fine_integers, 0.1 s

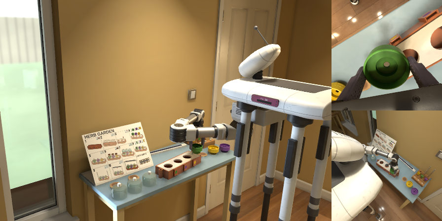R 567 2 129, 0 0 -100, 26 97 0, 77. Base. Camera -710 1349 900, 74 -62 -28, -64 -77 3
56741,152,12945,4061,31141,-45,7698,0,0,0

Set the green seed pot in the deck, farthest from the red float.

56965,5422,13245,3241,31199,80,6700,-9,5,-1
